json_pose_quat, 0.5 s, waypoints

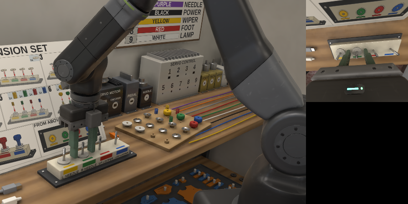R 369 345 50, 0 0 -100, 53 -85 0, 41. Base. Camera -448 431 492, 90 -28 -34, -25 -96 11
{"arm": {"position": [0.369, 0.345, 0.050], "rotation": [0.001, 0.961, 0.276, -0.002], "gripper": 0.041}, "base": [0.000, 0.000, 0.000]}

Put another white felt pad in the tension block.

{"arm": {"position": [0.388, 0.325, 0.102]}}
